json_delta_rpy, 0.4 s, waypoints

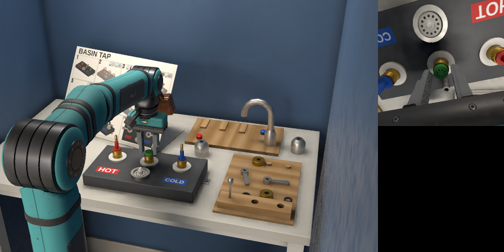R 600 39 86, 0 0 -100, -3 100 0, 34. Camera -547 -460 837, 84 27 -47, 31 -95 0

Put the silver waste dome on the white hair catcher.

{"arm": {"position": {"x": -38.4, "y": 43.5, "z": 27.1}, "rotation": {"roll": 0.0, "pitch": -0.1, "yaw": 0.0}}}
